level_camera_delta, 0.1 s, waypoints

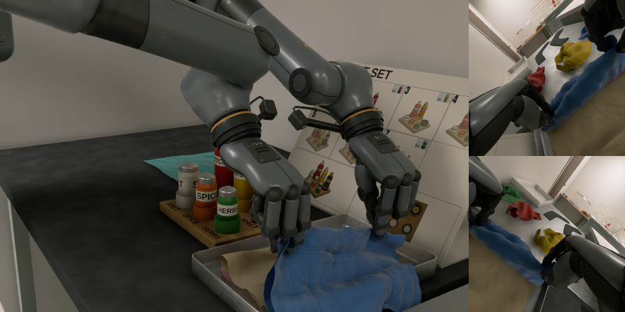R 61 294 617, 4 100 -6, 61 -7 -79, 0, tips 16 41 122, 24 54 123, 6 45 63, -14 43 56. L 214 314 716, 6 100 -5, -48 7 87, 0, tips 14 -40 124, 24 -49 125, 6 -45 63, -14 -43 56. Base. Camera 390, 0 28 96, 100 -1 0

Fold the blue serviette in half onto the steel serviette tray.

R488517524501500500500t503515494i499486494m500500500r500500500 L490513521506500505500t506477491i498521490m500500500r500500500 B500500499
